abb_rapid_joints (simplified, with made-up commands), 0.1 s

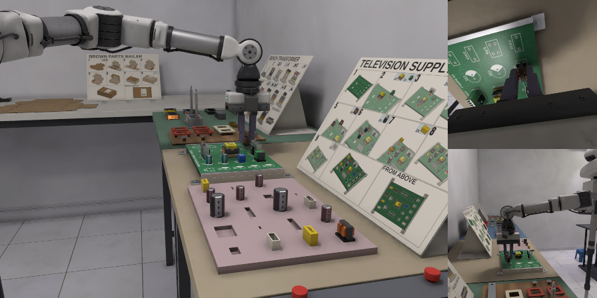R joints -73 98 103 74 78 80 -102, 732 368 55, -1 0 -100, 98 21 -1, 16. Torso joints 614. Base. Camera 659 -623 279, 1 97 -25, 100 -1 0
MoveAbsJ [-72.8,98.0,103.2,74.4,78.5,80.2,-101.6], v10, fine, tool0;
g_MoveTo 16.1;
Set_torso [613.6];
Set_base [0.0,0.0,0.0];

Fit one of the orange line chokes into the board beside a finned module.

MoveAbsJ [-72.8,97.8,103.3,74.4,78.7,79.9,-101.5], v30, fine, tool0;
g_MoveTo 0.4;
Set_base [0.0,0.1,0.0];
